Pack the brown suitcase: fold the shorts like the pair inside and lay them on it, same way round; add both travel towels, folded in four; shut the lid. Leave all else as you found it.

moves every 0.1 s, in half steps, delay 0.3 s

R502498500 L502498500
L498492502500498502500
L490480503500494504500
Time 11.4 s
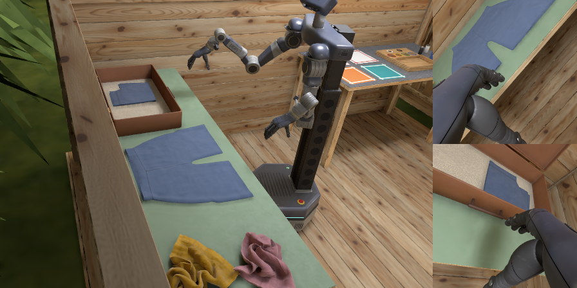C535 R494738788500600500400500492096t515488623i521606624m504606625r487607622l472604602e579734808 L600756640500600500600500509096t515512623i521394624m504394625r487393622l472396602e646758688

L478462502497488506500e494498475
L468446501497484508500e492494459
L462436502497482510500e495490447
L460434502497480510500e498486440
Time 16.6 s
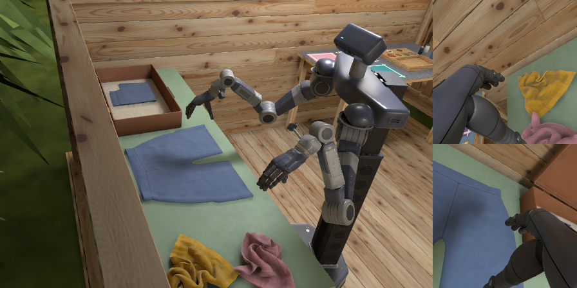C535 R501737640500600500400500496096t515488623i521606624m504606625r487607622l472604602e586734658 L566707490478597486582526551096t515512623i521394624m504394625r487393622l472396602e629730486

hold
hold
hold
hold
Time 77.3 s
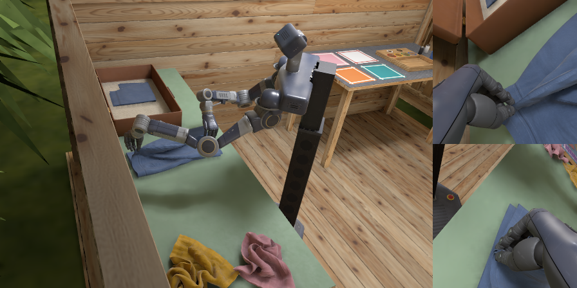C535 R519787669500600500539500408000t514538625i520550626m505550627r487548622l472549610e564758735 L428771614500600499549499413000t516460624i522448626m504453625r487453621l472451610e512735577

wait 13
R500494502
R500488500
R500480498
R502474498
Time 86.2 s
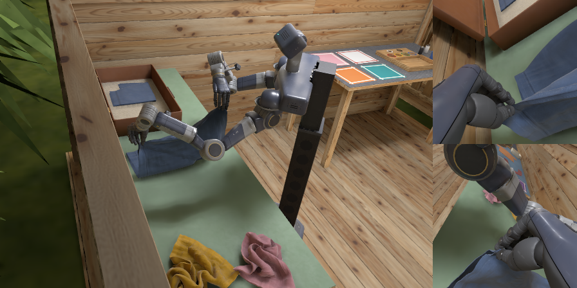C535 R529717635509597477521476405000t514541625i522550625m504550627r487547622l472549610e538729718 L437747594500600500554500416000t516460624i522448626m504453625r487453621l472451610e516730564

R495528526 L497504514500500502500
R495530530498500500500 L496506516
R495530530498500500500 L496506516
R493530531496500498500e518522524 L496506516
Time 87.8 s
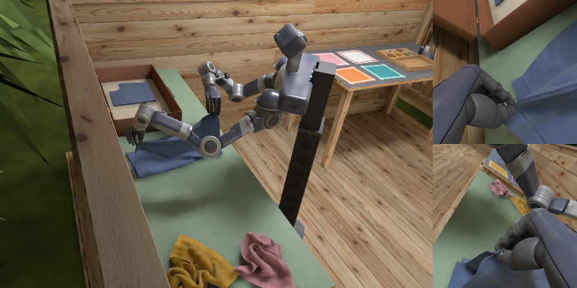C535 R521739657513595470523468408000t514541625i522550625m504550627r487547622l472549610e552747731 L432756605502600495554495416000t516460624i522448626m504453625r487453621l472451610e513731570

R491526533496498500500 L494516518496500498500
R491528531496498500500 L496516518
R491528531496498500500 L496514518496498500500
R493528531496498500500 L496516518
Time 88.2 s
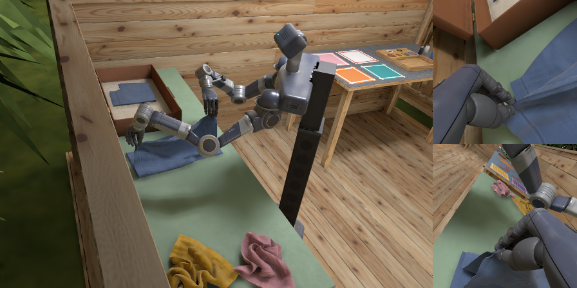C535 R519746664514593467525465410000t514541625i522550625m504550627r487547622l472549610e556751733 L430760609502600493554493416000t516460624i522447626m504453625r487453621l472451610e512731573

R493528531496498500500e510498519 L496514516498500500500
R491528531496498500500e509490527 L496516516496500500500
R491528533496498500500e508494519 L496516518
R491528533496498500500e505500509 L496516516498498500500
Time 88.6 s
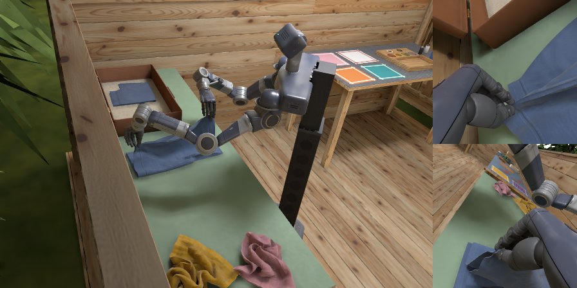C535 R516752671515592464526461411000t514541625i522550625m504550627r487547622l472549610e559754734 L429764613504599491555490417000t516460624i522447626m504453625r487453621l472451610e510731576

R491528531494496499500e503500506 L497516514496498498500
R493528529e503494512 L496514516
R493528531496498500500e502488516 L496514516498500500500
R491528531496498502500e501490512 L498516516498500500500
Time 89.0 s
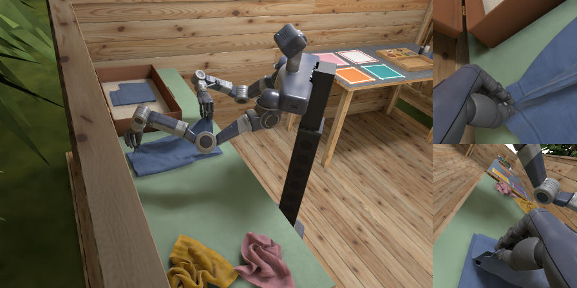C535 R514759678516591461527458413000t514541625i522550625m504550627r487547622l472549610e562753739 L427768616504599489555488418000t516460624i522447626m504453625r487453621l472451610e509732579

R491528531494498501500e497494506 L498516516496498500500
R491530531496498500500 L497516514
R493530529496496500500 L497514514498500500500
R493530529494496499500 L497514514498500500500
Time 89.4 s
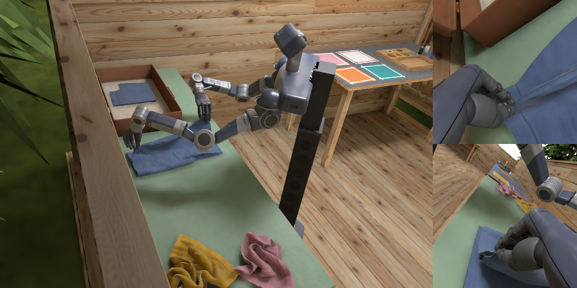C535 R511766685518589458529455416000t514541625i522550625m504550627r487547622l472549610e563752742 L426773619506599486556485418000t516460624i522447626m504453625r487453621l472451610e508731583

R491530529494498499500 L497514514
R491530529494498499500 L499514512498500500500
R493530527494496499500 L499514512496500500500
R496524520 L499510510
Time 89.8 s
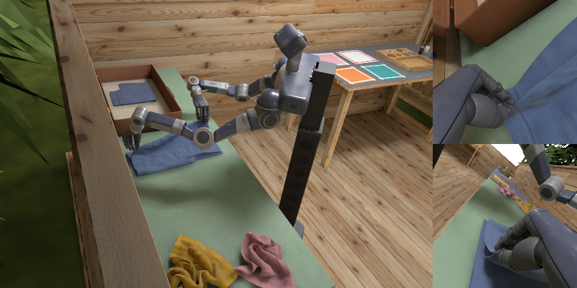C535 R509773692519587454531450419000t514541625i522549625m504550627r487547622l472549610e562751741 L424776622506599485556484419000t516460624i522447626m504453625r487453621l472451610e507731587

R499514514498498502500 L501506506
R501506508 L502502502
hold
hold
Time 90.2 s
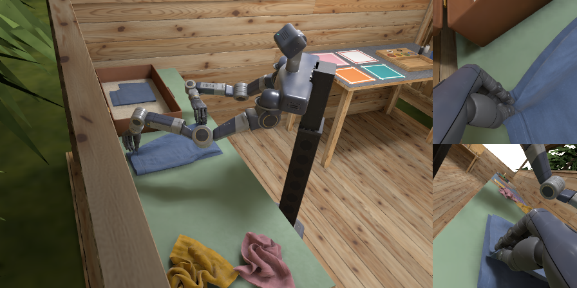C535 R507779696521585452532447421000t514541625i522549625m504550627r487547622l472549610e560749740 L423779624507598483556482419000t516460624i522447626m504453625r487453621l472451610e506731589

L504498502
hold
L504498500
hold
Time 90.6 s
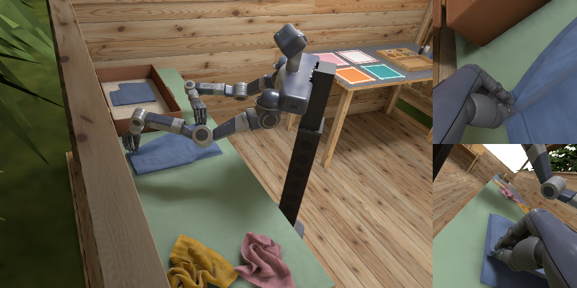C535 R507780697520585451533447422000t514541625i522549625m504550627r487547622l472549610e559749740 L423780625507598483556482419000t516460624i522447626m504453625r487453621l472451610e506731590

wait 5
R502502502 L502500502
R502506504 L502504502
R499510508 L502506504498498500500
R499514510 L501510506
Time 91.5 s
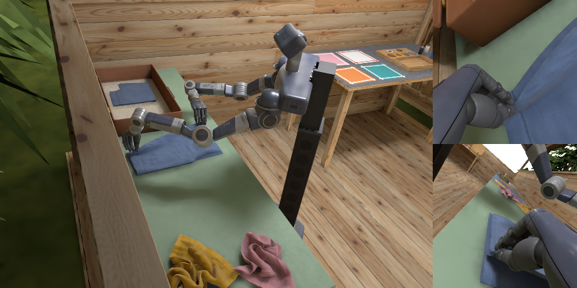C535 R506780697520585451533447421000t514541625i522549625m504550627r487547622l472549610e559749740 L423780625507598483556482419000t516460624i522447626m504453625r487453621l472451610e506731589

R501514510 L501510506498500498500
R501514508 L503510506498500498500
R501512508500498500500 L503508506
R501508506 L502506502
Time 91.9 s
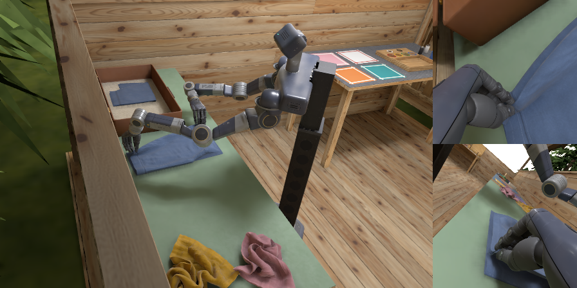C535 R506782699520585451532447422000t514541625i522549625m504550627r487547622l472549610e558748740 L423782626507598482556481420000t516460624i522447626m504453625r487453621l472451610e506731591

R502502502500500500500 L502502500
hold
hold
hold
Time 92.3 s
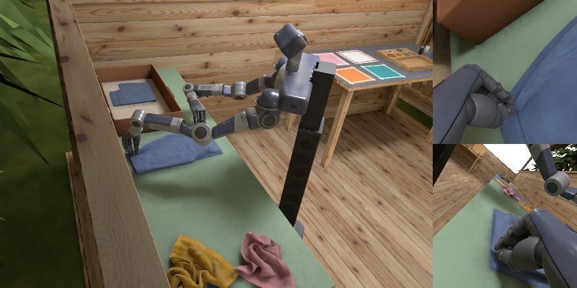C535 R505785700521585451533447422000t514541625i522549625m504550627r487547622l472549610e557748739 L423784627508598481556480420000t516460624i522447626m504453625r487453621l472451610e505730593

hold
Rt508545471 Li496529484
Rt506535481i497482491m501491494r500504501l499504500 Lt504466481i497521490m501506495r500495501l499495500
Rt503509494i499502498m500506497r500512501l499511501 Lt500491495i499501497m500491499r500488501l499488501
Rt501487500i499516501m500515499r500522502l499519500 Lt499513500i499485500m500482500r498477502l500482500
Rt502481500i499519500m500514499r500516499l500515500 Lt499518501i499485499m500485500r500484500l501482500
Rt502478501i499518499m500515499r501510499l501508499 Lt499521502i499485499m500484501r501490499l501490499
Rt500490501i500508500m500507500l501506499 Lt499509500i500494499m500492500l501494499
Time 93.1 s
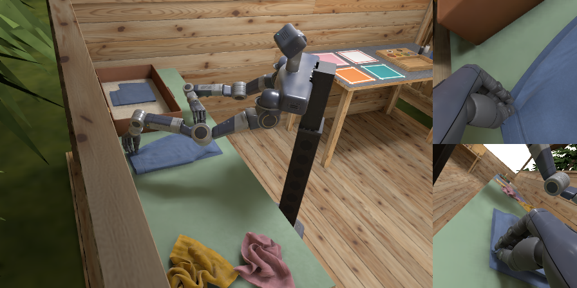C535 R505785700521585451533447422000t513542624i522551626m504553626r487552622l471553610e557748739 L423784627508598481556480420000t516459623i522445627m504450625r487448622l471446610e505731593

Rt500498500i500501500m500502500r500502500 Lt500502500i500499500m500497500
Rt500502501l501503500
hold
Lt500499500i500501500
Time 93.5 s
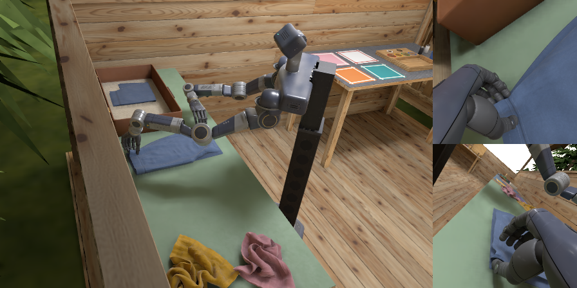C535 R505785700521585451533447422033t515522624i521571625m504570625r488569622l472569609e557748739 L423784627508598481556480420032t515477624i521429625m504430625r487431622l472429609e505731593

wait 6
R504498498
hold
hold
hold
